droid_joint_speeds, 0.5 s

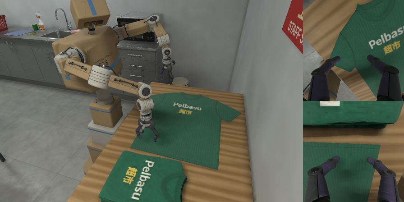R joints 95 25 -126 70 -59 15 -43, 469 -305 87, 0 0 -100, -100 -1 0, 69, tips 0 -43 146, 0 43 147. L joints 108 22 -122 91 -65 16 -49, 428 226 168, 0 0 -100, 89 -46 0, 69, tips 0 43 146, 0 -42 147. Torso joints 564. Base. Camera 767 -992 845, -30 77 -56, 94 33 -4

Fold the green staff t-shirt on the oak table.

[-0.13, -0.07, -0.03, -0.17, 0.08, 0.01, -0.05, 0.45, 0.000, 0.000, 0.000, 0.000, 0.000, 0.000, -0.35, 0.05, -0.10, -0.48, 0.16, -0.07, 0.07, 0.44, 0.000, 0.000, 0.000, 0.000, 0.000, 0.000, 0.000, 0.000, 0.000, 0.000]
